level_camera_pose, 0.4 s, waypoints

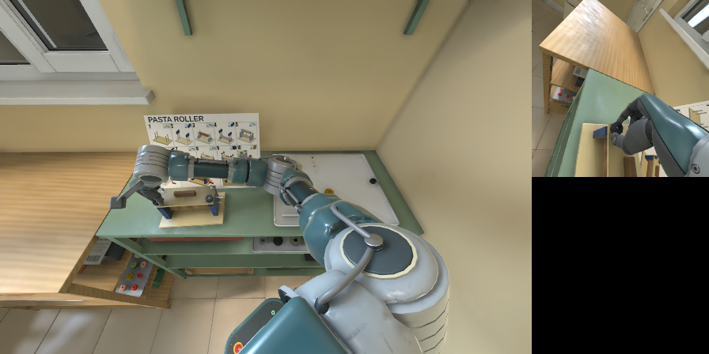R -358 493 311, 2 100 1, -93 2 38, 8, tips 15 31 124, 15 65 125, 7 44 66, -9 40 59, -21 39 53. Base. Head -39 50. Camera 619, 0 77 64, 100 0 0
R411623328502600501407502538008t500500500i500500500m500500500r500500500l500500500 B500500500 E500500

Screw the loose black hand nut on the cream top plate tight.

R410623328502600501452500588000t500501500i500497500m500500499
